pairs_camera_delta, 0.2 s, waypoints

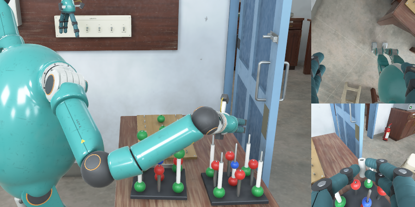R 242 68 1140, 49 11 86, 86 8 -50, 7, tips 0 -14 146, 12 11 146, -12 10 147. L -398 -332 1705, 0 94 34, 61 27 -74, 126, tips 0 75 145, 12 -74 147, -12 -74 147. Base. Camera 657, 1 -94 -34

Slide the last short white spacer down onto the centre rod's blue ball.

R: position x=+2 y=+9 z=-8 rotation rx=+5.6 ry=+3.0 rz=-0.2 grip=-7 thumb thumb_x=+0 thumb_y=+4 thumb_z=-2 index index_x=+0 index_y=-3 index_z=-1 middle middle_x=+0 middle_y=-3 middle_z=-1 | L: position x=+0 y=+0 z=+0 | base forward=+0 left=+0 turn_left=+0.0
